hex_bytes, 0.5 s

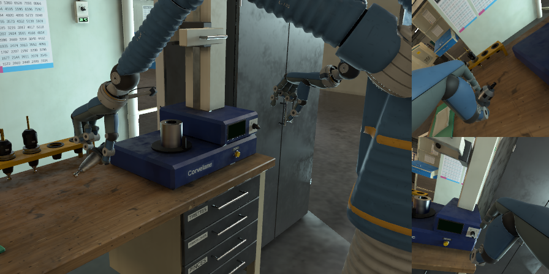R 321 378 1585, -43 89 17, -50 -39 77, 55, tips 27 16 198, 27 124 200, 11 70 120, -18 64 107. L -354 444 1198, -10 99 -4, 81 6 -59, 33, tips 27 -33 198, 28 -114 200, 11 -72 102, -19 -68 91. Camera 636, 0 31 95, 100 -1 0

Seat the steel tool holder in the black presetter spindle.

77C7BB9B34879C29B9D038008C8801806777802800800800800800800CBB7AF48884AC426F5E1B800800800800800800800800800800800800
